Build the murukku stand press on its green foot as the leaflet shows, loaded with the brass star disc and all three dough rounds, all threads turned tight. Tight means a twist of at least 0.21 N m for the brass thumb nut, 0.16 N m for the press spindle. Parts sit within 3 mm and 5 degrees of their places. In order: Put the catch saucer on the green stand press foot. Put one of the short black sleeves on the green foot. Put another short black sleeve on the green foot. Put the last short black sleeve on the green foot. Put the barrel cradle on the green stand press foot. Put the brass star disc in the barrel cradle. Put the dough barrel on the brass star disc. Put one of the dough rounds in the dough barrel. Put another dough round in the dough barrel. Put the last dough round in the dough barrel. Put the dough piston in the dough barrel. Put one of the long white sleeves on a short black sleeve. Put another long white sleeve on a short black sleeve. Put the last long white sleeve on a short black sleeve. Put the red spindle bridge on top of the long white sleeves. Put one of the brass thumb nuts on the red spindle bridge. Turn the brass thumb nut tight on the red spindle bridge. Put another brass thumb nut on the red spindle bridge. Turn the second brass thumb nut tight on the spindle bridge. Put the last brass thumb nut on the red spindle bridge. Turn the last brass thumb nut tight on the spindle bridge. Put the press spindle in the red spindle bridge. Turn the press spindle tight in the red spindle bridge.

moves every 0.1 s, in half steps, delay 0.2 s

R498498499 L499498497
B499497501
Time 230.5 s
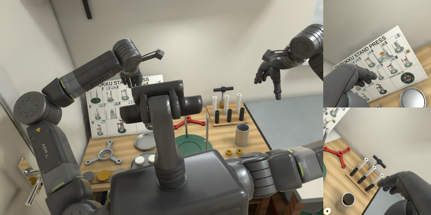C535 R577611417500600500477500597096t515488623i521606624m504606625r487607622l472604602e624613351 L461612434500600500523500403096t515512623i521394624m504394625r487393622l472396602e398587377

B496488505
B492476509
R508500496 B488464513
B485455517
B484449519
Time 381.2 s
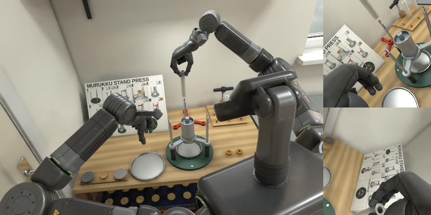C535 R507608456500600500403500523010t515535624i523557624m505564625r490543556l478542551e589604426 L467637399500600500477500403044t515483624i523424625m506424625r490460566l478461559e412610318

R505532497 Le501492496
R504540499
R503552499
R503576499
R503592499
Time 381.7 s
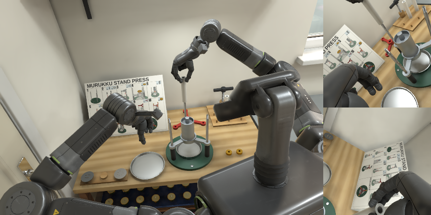C535 R507617455499600502403499524010t515535624i523557624m505564625r490543556l478542551e594611428 L467637399500600500477500403044t515483624i523424625m506424625r490460566l478461559e412609317

R503600499
R503594499
R503574499
R503552497t500511496m501489495e515526500
R503534499e511514499
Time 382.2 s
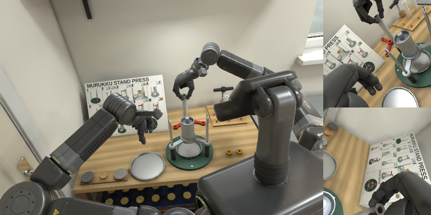C535 R507641455500600502403499524010t515535624i523557624m505564625r490543556l478542551e600625430 L467637399500600500477500403044t515483624i523424625m506424625r490460566l478461559e412609317

R503526499
R503514499t500512496
Rt500513495i500498499
Rt500514495i500497499m499488495
hold
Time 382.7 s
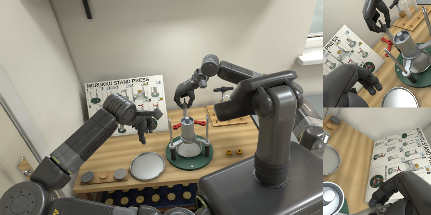C535 R507648455499600502403499524010t515535623i524556624m506564625r490543556l478542551e601627430 L467637399500600500477500403044t515483624i523424625m506424625r490460566l478461559e412609317

Rt501516494i499497499m500487494
Rt500508498i499499500m500493498
Rt500499500i500501500m501500500
Ri500501500m500501500
Rt500499500i500502500m500501500
Rt500498500i500503500m500502500
Rt500497500i500504500m500502500
Rt500493501i500511501m500506500r500498503l501498502
Rt500493501i500512501m500505500r500499503l501498503
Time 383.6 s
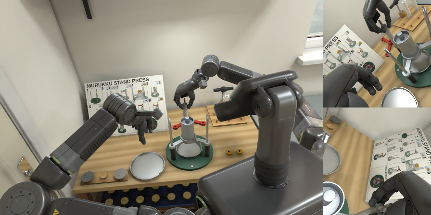C535 R507649455499600502403499524015t515533624i524559624m506567625r490543556l478542551e601628430 L467637399500600500477500403044t515483624i523424625m506424625r490460566l478461559e412609317

Ri500507501m500502500r500498506l500498506
Rm500498500r500500504
Rr500500502
Rt500499500r500500502l501500502
Rr500500502
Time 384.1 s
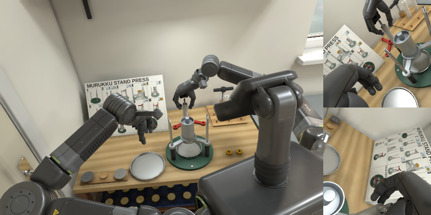C535 R507649455499600502403499524029t515525624i524570625m506569625r490541562l478539558e601628430 L467637399500600500477500403044t515483624i523424625m506424625r490460566l478461559e412609317

Rr500500502l501500502
Rr500500502
R503494499t500497500i500502500m500503500
R503474499r500499501
R501450498i500502500r500499501
R503434499
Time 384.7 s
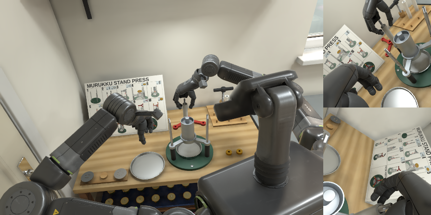C535 R507647455499600502403499524034t515522625i524571625m506571625r490541565l479539560e601627430 L467637399500600500477500403044t515483624i523424625m506424625r490460566l478461559e412609317

R505432504
R518448524
R532470546
R551494566
R565508575
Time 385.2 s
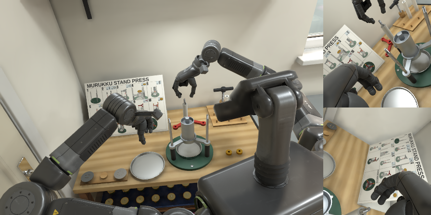C535 R510634460499600502403499524035t515522624i524572625m506572625r490540566l479539560e599620429 L467637399500600500477500403044t515483624i523424625m506424625r490460566l478461559e412609317

R576522572498500499500e530512499
R582528565e536510499
R585534558
R586540552500500500500
R587544544
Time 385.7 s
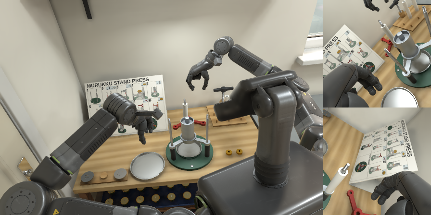C535 R529639478500600501403499524035t515522624i524572625m506572625r490540566l479539560e607623429 L467637399500600500477500403044t515483624i523424625m506424625r490460566l478461559e412609317

R588546540
R587546538
R587548538
R584546539498500499500e525512493
R580544540
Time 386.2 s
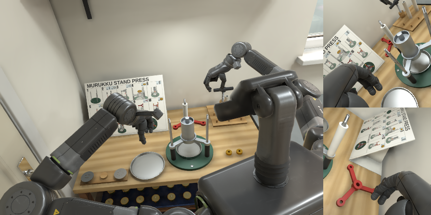C535 R553653490499600501403499523035t515522624i524572625m506572625r490540566l479539560e617630427 L467637399500600500477500403044t515483624i523424625m506424625r490460566l478461559e412609317

R564534537
R544524526
R523510513501500498500
hold
hold
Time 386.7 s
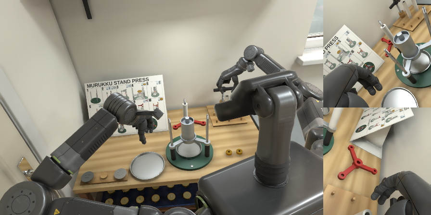C535 R566660497500600500403500523035t515522624i524572625m506572625r490540566l479539560e619632426 L467637399500600500477500403044t515483624i523424625m506424625r490460566l478461559e412609317

hold
hold
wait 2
R496498499
hold
hold
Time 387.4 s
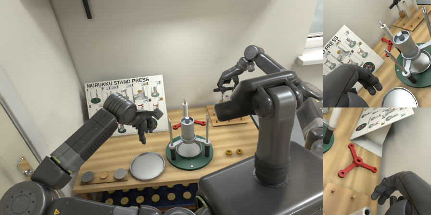C535 R565660497500600500403500523035t515522624i524572625m506572625r490540566l479539560e619631426 L467637399500600500477500403044t515483624i523424625m506424625r490460566l478461559e412609317

hold
R503512497
R503528497
R503538499
R501536498t500504500i500497500m500498500
R499530497t501505500i500498500
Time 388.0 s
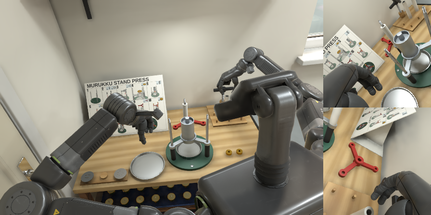C535 R565665497500600500403500523035t515522624i524572625m506572625r490540566l479539560e619634426 L467637399500600500477500403044t515483624i523424625m506424625r490460566l478461559e412609317

R499522497t502516496i499492498m500493498r500500498l500500498
R501510498t500501500i500499500m501500500r500499500l500500499
Rm500499501r500500501l500500501
Ri500502501m500501501r500500501l500500501
Rt500500501i500498500m500498500
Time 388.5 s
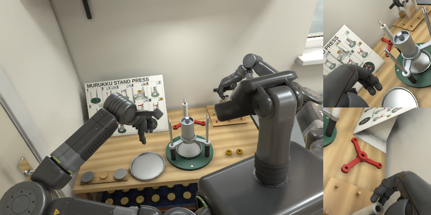C535 R565671497500600500403500524025t515528624i524568625m507569625r490540566l479539559e620637426 L467637399500600500477500403044t515483624i523424625m506424625r490460566l478461559e412609317

Rt500505500i500495500m500495500
Rt500506500i500495500
Rt500505500i500495500m500495500
Rt500504499i500498499m500498499
Rt502517494i499493497m499492496r500500498l500500498
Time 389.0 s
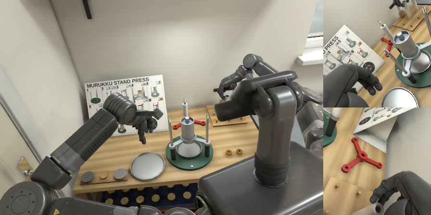C535 R565671497500600500403500523017t515531625i524563625m506564626r490540566l479539560e620637426 L467637399500600500477500403044t515483624i523424625m506424625r490460566l478461559e412609317

Rt503528488i498488495m499487494r500500497l501500497
Rt503528488i498487496m499486494r500500497
Rt503528487i498486495m500485493r500500497l501501497
Rm500484493r500500497
Rt502526488m500485493r500500497l500500498
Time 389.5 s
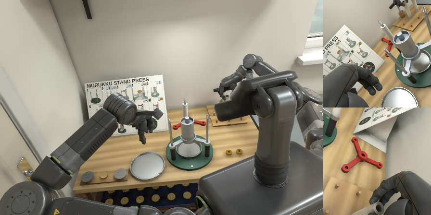C535 R565671497500600500403500523012t516535623i524561625m506563625r490540563l479539556e620637426 L467637399500600500477500403044t515483624i523424625m506424625r490460566l478461559e412609317

Rt502524489i498488495m499486494r500500497l500500498
R501486498t501521491i498489496m499488495l500500498
R501466498t501520492i498490497r500501497l500501498
R499444497i498491497m500489495l500501498
R497430495t501519493
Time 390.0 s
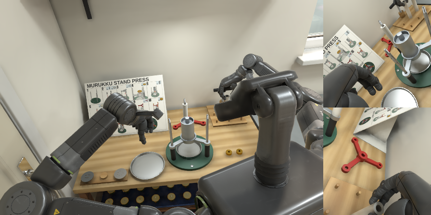C535 R566668497500600500403500523012t516535623i524561624m505563625r490540558l479540553e620636426 L467637399500600500477500403044t515483624i523424625m506424625r490460566l478461559e412609317

R486430483m500489496r500501499l500501499e495464503
R470442463e509476497
R451452443r499502499
R436458430
R431454426t500519493
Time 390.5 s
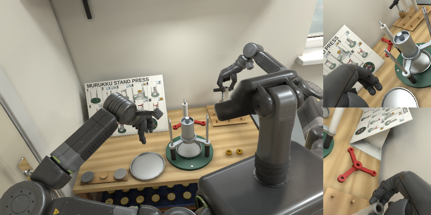C535 R560653491500600500403500523012t516535624i523561625m505563625r490542556l478542551e621630426 L467637399500600500477500403044t515483624i523424625m506424625r490460566l478461559e412609317

R428452423
R430450424
R429448425e481474507
R432444430
R430440430
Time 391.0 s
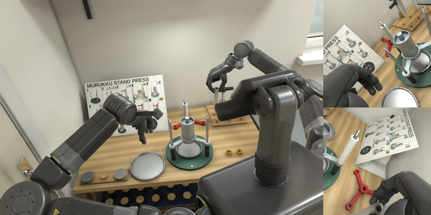C535 R543643474500600501403500524012t515534624i523561624m505563625r490543556l478542551e620626426 L467637399500600500477500403044t515483624i523424625m506424625r490460566l478461559e412609317

R431438432
R430436434
R432436437
R432436437
R434436437e444452497
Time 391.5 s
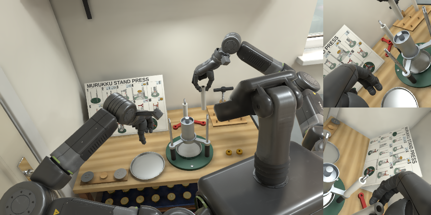C535 R523626455500600500403500523012t514534624i523560624m505563625r490543556l478542551e608617428 L467637399500600500477500403044t515483624i523424625m506424625r490460566l478461559e412609317

R432438435e441450494
R431444432e438452491
R426452427e435456488
R427460425
R430474424
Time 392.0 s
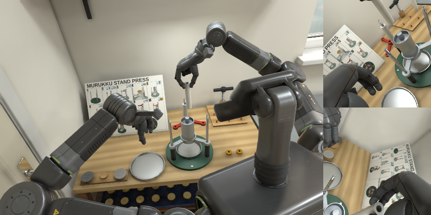C535 R506612440500600500403500523012t514534624i523560624m505563625r490543556l478542551e592605426 L467637399500600500477500403044t515483624i523424625m506424625r490460566l478461559e412609317

R438482430
R453490443
R471494464
R490496484
R499498496499500502500
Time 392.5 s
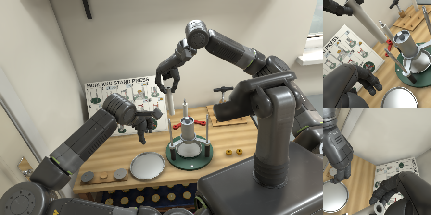C535 R490607423501600500403501524012t514534624i523560624m505563625r490543556l478542551e579599423 L467637399500600500477500403044t515483624i523424625m506424625r490460566l478461559e412609317

hold
hold
hold
hold
R506498500
hold
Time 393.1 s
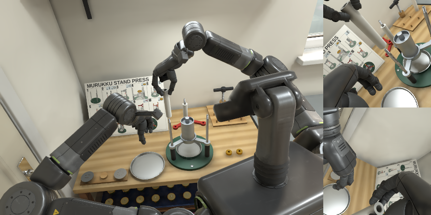C535 R489607422500600500403500523012t514534624i523560624m505563625r490543556l478542551e579599423 L467637399500600500477500403044t515483624i523424625m506424625r490460566l478461559e412609317

hold
hold
R503510497503500503500
R503522497505500506500
R504530499
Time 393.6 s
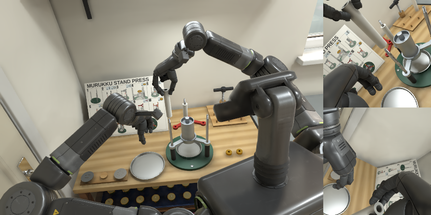C535 R489608422499600501403499523012t514534624i523560624m505563625r490543556l478542551e580600423 L467637399500600500477500403044t515483624i523424625m506424625r490460566l478461559e412609317

R504532499
R503540499m500489494
R503554499e512526510
R503576499e519536512
R504592499t502520492i498491497m500488495e521552515
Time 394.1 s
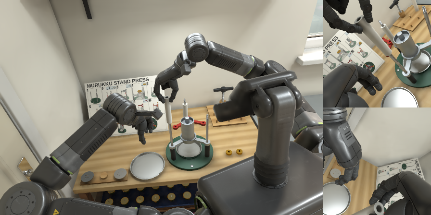C535 R489621422498600502403497523012t514534624i523560624m505563624r490543556l478542551e583607426 L467637399500600500477500403044t515483624i523424625m506424625r490460566l478461559e412609317

R504600499t502522491i498490496e519558514
R503594499m500487494
R503572499t502523491i499489496
R503550499m500486494
R503534499t502524490i498489496
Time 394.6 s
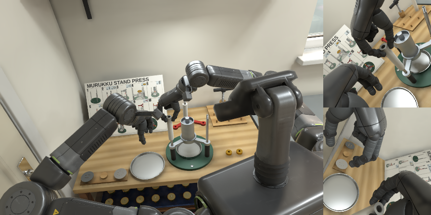C535 R489644422498600502403497523012t514535623i524560624m505563624r490543556l478542551e588619429 L467637399500600500477500403044t515483624i523424625m506424625r490460566l478461559e412609317

R503528499t502523491
R503514499t502522491m500487494
hold
hold
Rt501517494i499493498m500490496
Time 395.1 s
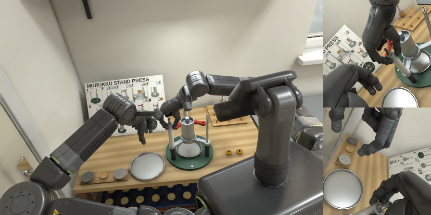C535 R489649422498600502403497523012t514534624i523560624m506563625r490543556l478542551e588623429 L467637399500600500477500403044t515483624i523424625m506424625r490460566l478461559e412609317

Rt500506499i500497500m500497499
Rt500499500i500501500m500501500
Rt500499500m500501500
Rt500499500i500502500m500501500
Rt500498500i500502500m500502500
Rt500493500i500506500m500505500r500499501l500499501
Rt501493500i500506500m500505500r500497503
Rm500503500r500498506l501498505
